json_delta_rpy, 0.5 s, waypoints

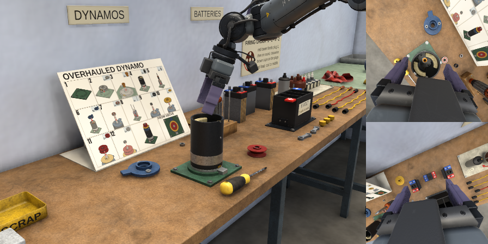R 467 -321 383, 42 -7 -91, -17 -99 0, 94. L 264 239 194, 24 26 -94, 74 -68 0, 94. Base. Camera -309 937 427, 65 -70 -30, -73 -68 -1

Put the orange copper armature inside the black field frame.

{"right": {"position": {"x": 0.0, "y": 0.2, "z": 0.2}}, "left": {"position": {"x": 68.6, "y": -163.3, "z": 6.9}, "rotation": {"roll": -10.2, "pitch": 2.7, "yaw": -22.8}}, "base": {"forward": 0.0, "left": -0.1, "turn_left": 0.0}}
